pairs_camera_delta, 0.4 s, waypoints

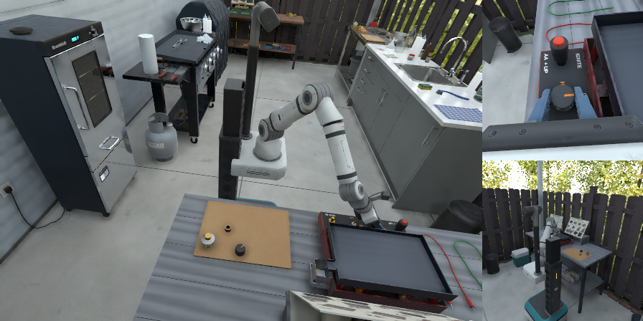R 543 250 1005, 66 63 41, -11 62 -78, 37. Base. Camera 1726, 7 -77 -63

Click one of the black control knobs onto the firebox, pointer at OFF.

position x=+0 y=+8 z=+6 rotation rx=+0.2 ry=-0.2 rz=+0.2 grip=-37 | base forward=+0 left=+0 turn_left=+0.0
